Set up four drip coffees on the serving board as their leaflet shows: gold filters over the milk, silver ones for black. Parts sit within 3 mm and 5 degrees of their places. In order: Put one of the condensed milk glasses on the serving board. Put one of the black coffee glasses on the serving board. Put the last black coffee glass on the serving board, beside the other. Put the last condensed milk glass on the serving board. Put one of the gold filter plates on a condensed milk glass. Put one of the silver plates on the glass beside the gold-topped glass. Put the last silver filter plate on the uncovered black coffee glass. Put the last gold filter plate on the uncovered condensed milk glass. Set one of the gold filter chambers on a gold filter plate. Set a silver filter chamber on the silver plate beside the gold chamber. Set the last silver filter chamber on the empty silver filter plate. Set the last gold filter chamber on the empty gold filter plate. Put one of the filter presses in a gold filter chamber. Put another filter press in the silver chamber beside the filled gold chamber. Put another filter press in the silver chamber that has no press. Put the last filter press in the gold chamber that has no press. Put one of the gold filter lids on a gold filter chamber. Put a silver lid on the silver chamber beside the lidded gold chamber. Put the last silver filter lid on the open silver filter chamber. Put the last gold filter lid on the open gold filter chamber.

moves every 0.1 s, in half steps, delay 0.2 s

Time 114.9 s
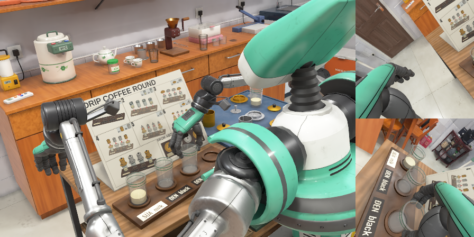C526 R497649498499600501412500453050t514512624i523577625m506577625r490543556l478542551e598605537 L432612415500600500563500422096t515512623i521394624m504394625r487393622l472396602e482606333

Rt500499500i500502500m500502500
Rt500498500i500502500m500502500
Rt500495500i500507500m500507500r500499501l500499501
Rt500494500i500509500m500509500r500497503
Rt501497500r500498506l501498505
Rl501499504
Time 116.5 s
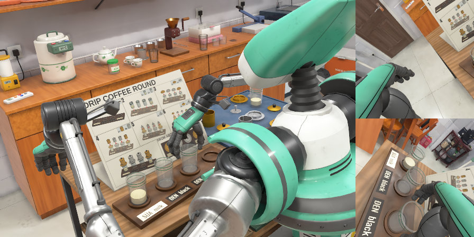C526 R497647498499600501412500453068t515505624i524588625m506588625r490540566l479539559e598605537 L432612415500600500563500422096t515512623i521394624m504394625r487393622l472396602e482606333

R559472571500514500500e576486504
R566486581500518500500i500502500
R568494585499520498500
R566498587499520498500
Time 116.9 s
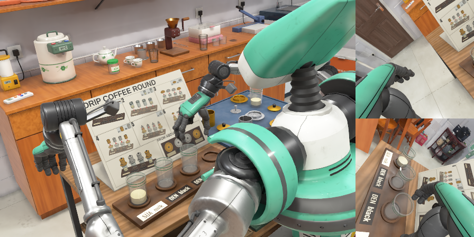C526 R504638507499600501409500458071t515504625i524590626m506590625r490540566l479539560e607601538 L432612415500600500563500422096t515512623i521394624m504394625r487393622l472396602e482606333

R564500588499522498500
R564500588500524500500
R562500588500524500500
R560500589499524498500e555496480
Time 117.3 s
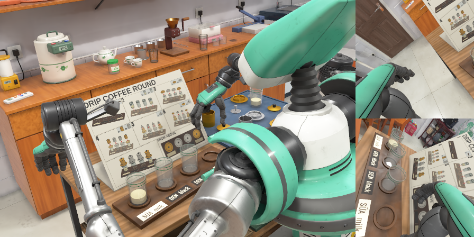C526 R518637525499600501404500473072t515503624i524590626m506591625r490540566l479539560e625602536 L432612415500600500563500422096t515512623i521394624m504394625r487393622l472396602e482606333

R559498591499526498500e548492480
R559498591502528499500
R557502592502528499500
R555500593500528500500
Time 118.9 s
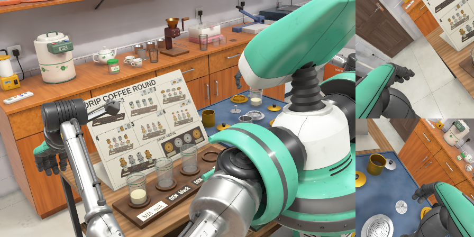C526 R565638604500600500411500545072t515503624i524591626m506591625r490540566l479539560e639602530 L432612415500600500563500422096t515512623i521394624m504394625r487393622l472396602e482607333

R532502564502510499500
R522504548502506499500
R511502526
hold
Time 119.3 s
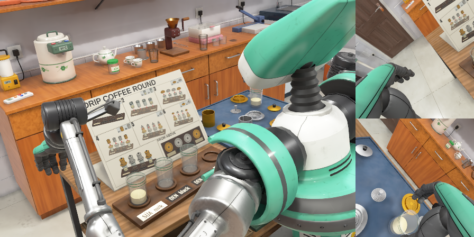C526 R574638621500600500416500554072t515503624i524591626m506591625r490540566l479539560e629602534 L432611415500600500563500422096t515512623i521394624m504394625r487393622l472396602e482606333

hold
hold
R500516500
R498532501
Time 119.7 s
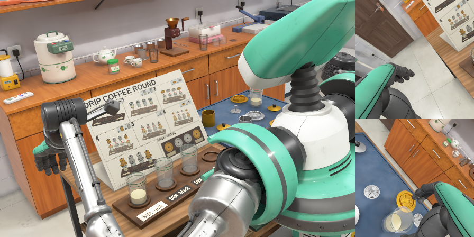C526 R575638624500600501417500555072t515503625i524591626m506591625r490540566l479539560e626601535 L432612415500600500563500422096t515512623i521394624m504394625r487393622l472396602e482606333

R498540501
R500538500t500502500i500498500m500497500
R502534499i500499500m500499500
R500528500t500508500i500496500m500496500r500500498l500500499
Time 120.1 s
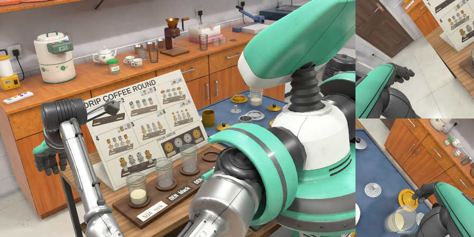C526 R575644624501600500417500555072t515503624i524591626m506591625r490540566l479539560e626603535 L432612415500600500563500422096t515512623i521394624m504394625r487393622l472396602e482606333

R500520500t500503500r500501500l501500500
R500514500t500506500i500497500m500496500r500500499l500500499
R500506500t500499500i500499500m500499500r500500501l500500501
hold
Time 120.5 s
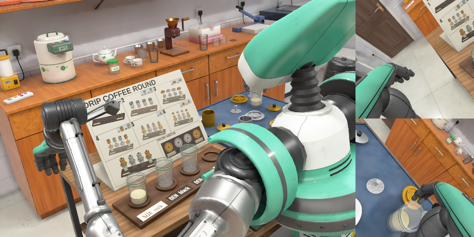C526 R575650624501600500417500555063t515509625i524587626m506587625r490540565l479539559e627606535 L432612415500600500563500422096t515512623i521394624m504394625r487393622l472396602e482606333

hold
Rt500504500i500495500m500495500
hold
Ri500495500m500495500
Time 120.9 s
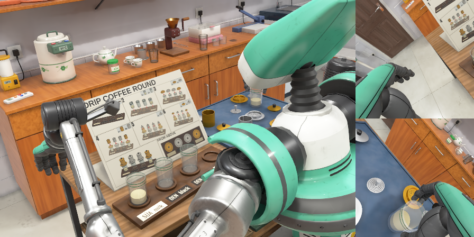C526 R575651624500600501417500555062t515508625i524586626m506586625r490540566l478539560e627606535 L432612415500600500563500422096t515512623i521394624m504394625r487393622l472396602e482606333

Rt500504500i500495500m500495500
Rt500499500i500495500m500495500
Ri500499500m500495500
Rt500507499i500498499m500498499r500500499l500500499
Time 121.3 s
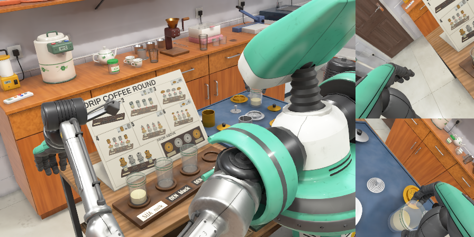C526 R575651624500600501417500555052t515512625i524579626m506579625r490540566l478539560e627606535 L432612415500600500563500422096t515512623i521394624m504394625r487393622l472396602e482606333

Rt501516498i499495499m500496498r500500497l501500497
Rt501521497i499491499m500493498
Rr500500497l501500497
Rt501519497i499489499m500490498r500500497
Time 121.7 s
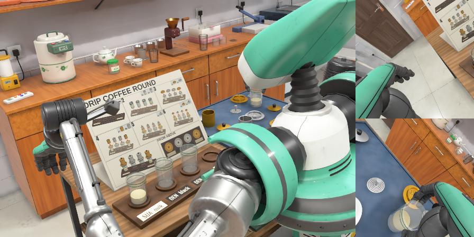C526 R575651624501600501417500555050t515513624i524579625m506578625r490540564l479539558e627606535 L432612415500600500563500422096t515512623i521394624m504394625r487393622l472396602e482606333

Rr500500497l500500498
Rr500500497l500500498
hold
Rt501520497r500501497l500501498
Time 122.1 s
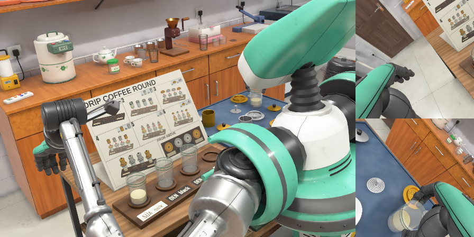C526 R575651624500600501417500555049t515514624i524578625m506577625r490540561l479539555e627606535 L432612415500600500563500422096t515512623i521394624m504394625r487393622l472396602e482606333

hold
hold
Rr500501498l500501498
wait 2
R499472498r499502499
R498446492500496500500e501474502
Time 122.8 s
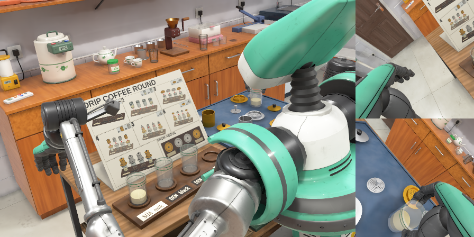C526 R575651624500600501417500555049t515513624i524578625m506577625r490541556l478541551e627606535 L432612415500600500563500422096t515512623i521394624m504394625r487393622l472396602e482606333

R487426475500490500500
R476424453500484500500
R464436431500480500500
R456450417500476500500
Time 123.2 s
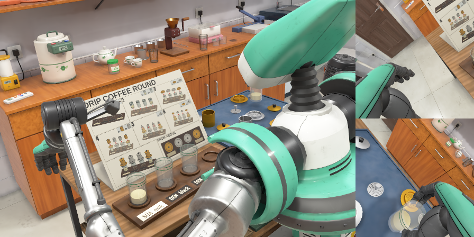C526 R574642622500600501415500552049t515513624i524578625m506577625r490543556l478541551e628602535 L432611415500600500563500422096t515512623i521394624m504394625r487393622l472396602e482606333

R449468406498474501500
R445478401498470501500
R445488399498468501500
R445494399498468501500e515500494
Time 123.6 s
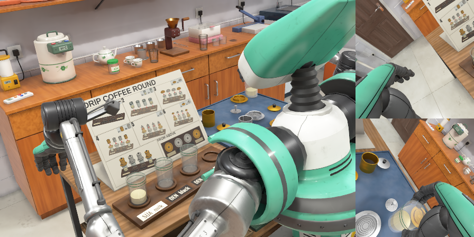C526 R565631606501600501407500538049t515513624i524578625m506577625r490543556l478541551e636601532 L432612415500600500563500422096t515512623i521394624m504394625r487393622l472396602e482606333

R447496399498466501500e511496495
R447496399498464501500e502496499
R447500401498464501500e498500501
R445500401498464501500
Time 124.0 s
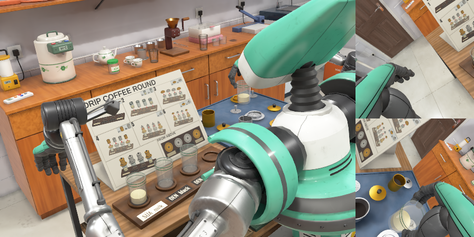C526 R554630585500600501401500516049t515513624i524578625m506577625r490543556l478541551e640601530 L432612415500600500563500422096t515512623i521394624m504394625r487393622l472396602e482606333

R445498399498464501500
R445500399498464501500
R445500401498466501500
R445498401498466501500e466498514
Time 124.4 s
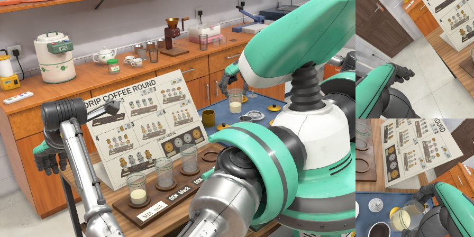C526 R542630564500600501401500490049t515513624i524578625m506577625r490543556l478541551e638601531 L432612415500600500563500422096t515512623i521394624m504394625r487393622l472396602e482606332

R447500401500468500500e465498514
R447504401500470500500e460498513
R447510401498472501500e456500512
R448514403498474501500e449498512
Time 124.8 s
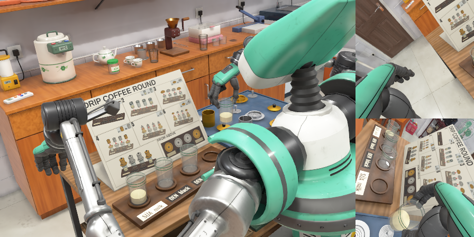C526 R531630544500600501406501466048t515514624i524578626m506576625r490543556l478541551e632601534 L432612415500600500563500422096t515512623i521394624m504394625r487393622l472396602e482607333

R454526411500478500500
R460534426500482500500
R473540449498486501500
R486540471499490502500
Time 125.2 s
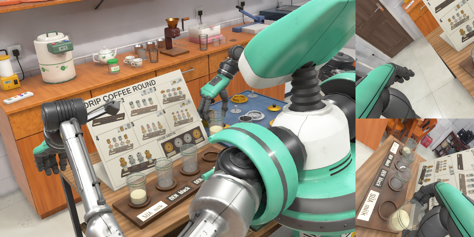C526 R520634524500600501414501449048t515514624i524578626m506576625r490543556l478541551e622601536 L432612415500600500563500422096t515512623i521394624m504394625r487393622l472396602e482606333

R494526487
hold
hold
hold
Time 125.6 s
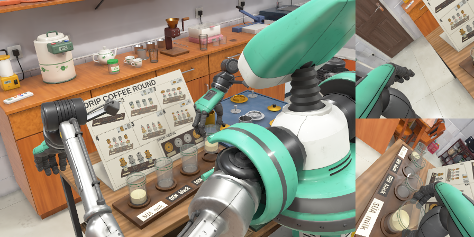C526 R516641516500600500418500442048t515514624i524578626m506576625r490543556l478541551e617605537 L432612415500600500563500422096t515512623i521394624m504394625r487393622l472396602e482606333

R499506502498500499500
R499514504495500497500
R499520504
R501522502498500499500
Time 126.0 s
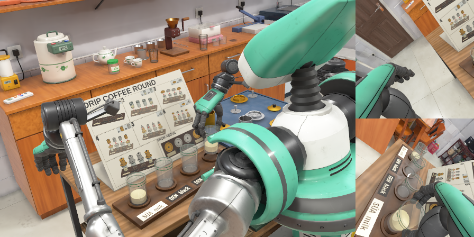C526 R516642516500600500418500442048t515514624i524578626m506576625r490543556l478541551e617605537 L432612415500600500563500422096t515512623i521394624m504394625r487393622l472396602e482606333

R500520500
R500514500
R500510500
R500508500t502515498i499492499m500495499
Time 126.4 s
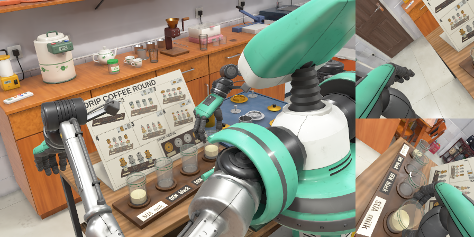C526 R516647517501600497418499442048t515514624i524578626m506576625r490543556l478541551e617607537 L432612415500600500563500422096t515512623i521394624m504394625r487393622l472396602e482606333

Rt501505500i500497500m500498500
Rt500499500i500501500m500501500
Rt500499500i500501500m500501500
Rt500499500i500502500m500502500
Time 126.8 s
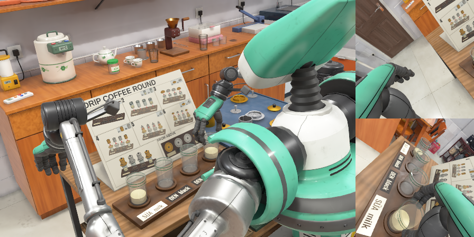C526 R516649517501600498418499442049t515513624i524578626m506576625r490543556l478541551e617608537 L432612415500600500563500422096t515512623i521394624m504394625r487393622l472396602e482606333

Rt500498500i500502500m500502500
Rt500495500i500506500m500507500r500499501l500499501
Rt500493500i500508500m500509500r500499502l501498503
Rt500496500i500506500r500498506l501498505
Rr500499504
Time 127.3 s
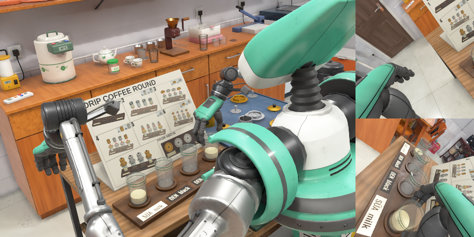C526 R516649517501600498418499442060t515508624i524584626m506582625r490542556l478541552e617608537 L432612415500600500563500422096t515512623i521394624m504394625r487393622l472396602e482606333

hold
Rr500498503l500500502
Rr500498503
Rr500499503l500500502
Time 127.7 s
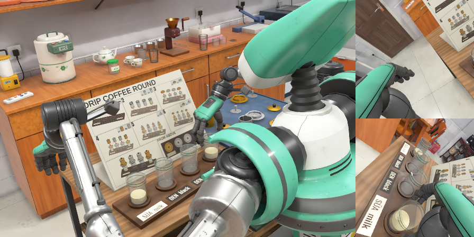C526 R516649517501600498418499442067t515505624i524588626m506587625r490541561l479539556e617608537 L432612415500600500563500422096t515512623i521394624m504394625r487393622l472396602e482606333

Rl501500502
R500496500r500501502
R502476499
R505454503e504478501
R529448515
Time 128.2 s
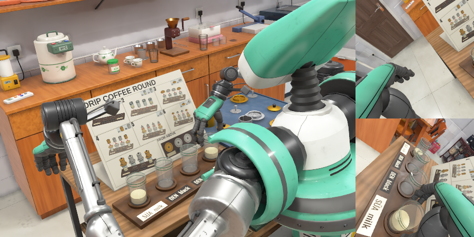C526 R516648517501600498418499442067t515505624i524588626m506587625r490540565l479539559e617608537 L432612415500600500563500422096t515512623i521394624m504394625r487393622l472396602e482606333

R557456532m501501500
R579472546
R590486554m500501500
R595496556
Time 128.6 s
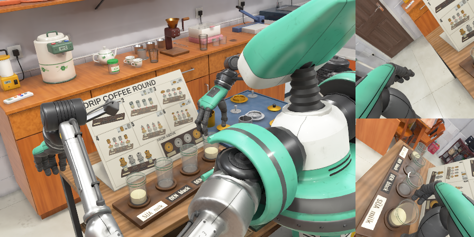C526 R521639520501600498418499442067t515505624i524588626m506588625r490540566l479539559e622604536 L431612415500600500563500422096t515512623i521394624m504394625r487393622l472396602e482606333

R595500556502500499500
R593500557
R592500559
R591500564
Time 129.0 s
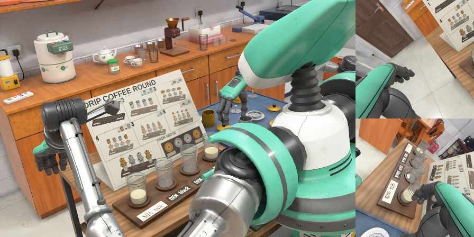C526 R541637531500600498418499443068t515505624i524588626m506588625r490540566l479539559e639604531 L432612415500600500563500422096t515512623i521394624m504394625r487393622l472396602e482606333

R589502566
R588500569
R586500569502500499500
R583500572
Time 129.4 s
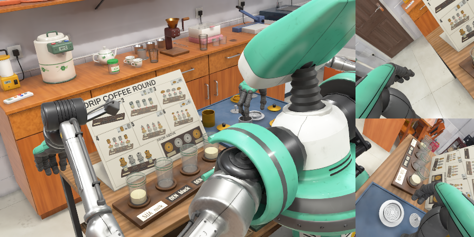C526 R560637544500600499418499443068t515505624i524588626m506588625r490540566l479539559e650604524 L432612415500600500563500422096t515512623i521394624m504394625r487393622l472396602e482606333

R579502575
R575514574501500498500
R568530570
R551554554
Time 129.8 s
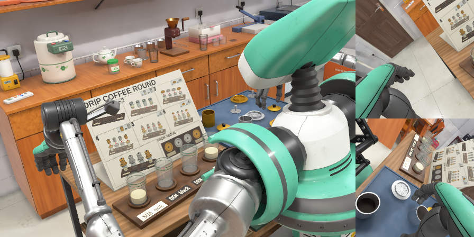C526 R577637559499600499418499443068t515505624i524588626m506588625r490540566l479539559e655603520 L432612415500600500563500422096t515512623i521394624m504394625r487393622l472396602e482606333

R533570534502500499500
R518570518
R508556506
R502532501
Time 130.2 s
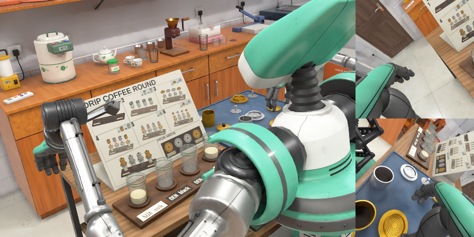C526 R588648571500600500418499443068t515505624i524588626m506588625r490540566l479539559e654605521 L432612415500600500563500422096t515512623i521394624m504394625r487393622l472396602e482606333

hold
hold
hold
R498512499
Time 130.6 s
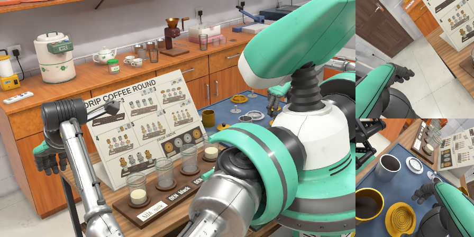C526 R589655572500600500418500443068t515505624i524588626m506588625r490540566l479539559e654606521 L432612415500600500563500422096t515512623i521394624m504394625r487393622l472396602e482606333

R498526499t500501500i500499500m500499500
R498534501
R498530501t500503500m500497500
R500524500m500499500
R500518500t500509500i499496500m500496500r500500499l500500499
